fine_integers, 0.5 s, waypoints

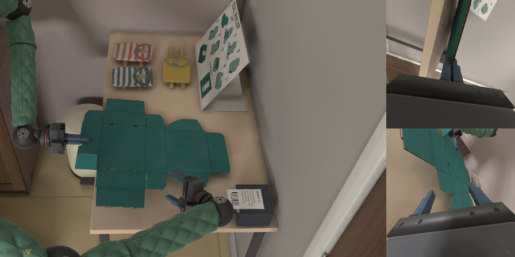R 830 -47 880, -58 74 -34, 11 48 87, 80. L 553 205 834, 99 -8 -7, 9 13 99, 2. Camera 680 -881 2097, 16 65 -74, 99 -14 8
82997,-4709,88029,2952,-21610,-13216,8030,55286,20488,83378,12001,12718,10103,246

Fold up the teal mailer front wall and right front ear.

82851,-4664,88012,2932,-21687,-13132,8030,55190,20476,83447,11972,12725,10107,0
